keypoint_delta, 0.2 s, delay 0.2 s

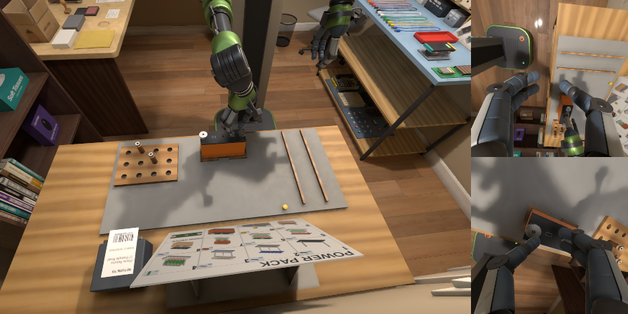R 19 537 467, -15 98 -14, -78 -21 -59, 29, tips 0 -24 145, 12 23 147, -12 23 146. L 280 382 621, -1 100 0, 11 0 -99, 30, tips 0 24 145, 12 -23 146, -12 -23 147. Base. Camera 688, 3 84 55, 100 -3 0

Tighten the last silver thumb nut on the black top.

R429501509501499491589494455t500500500i500500500m500500500 L500500500500500496499500505t500499500i500500500m500500500 B500500500
